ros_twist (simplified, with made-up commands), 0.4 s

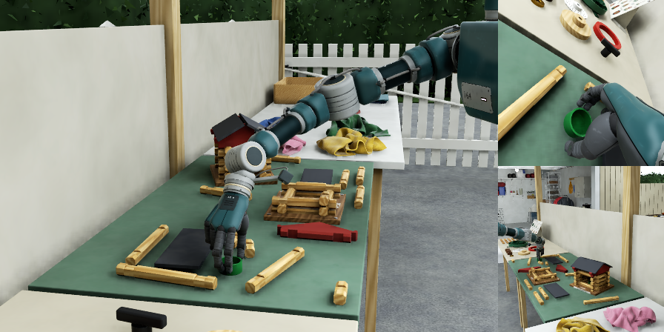R 679 116 25, 0 1 -100, 51 86 1, 62, tips 15 8 124, 24 85 126, 6 86 125, -10 40 66, -21 39 59. Base. Camera 811 1352 524, -13 -96 -23, -99 14 -1

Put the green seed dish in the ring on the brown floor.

twist: {linear: {x: 0.000, y: 0.000, z: 0.000}, angular: {x: 0.00, y: 0.00, z: 0.00}}
gripper: {position: 0.048}
thumb: {thumb_x: 0.000, thumb_y: 0.011, thumb_z: 0.000}
index: {index_x: 0.000, index_y: -0.013, index_z: 0.000}
middle: {middle_x: 0.002, middle_y: -0.016, middle_z: 0.000}
ring: {ring_x: 0.000, ring_y: 0.000, ring_z: 0.000}
little: {little_x: 0.000, little_y: 0.000, little_z: 0.000}
cmd_vel: {linear: {x: 0.000, y: 0.000}, angular: {z: 0.000}}
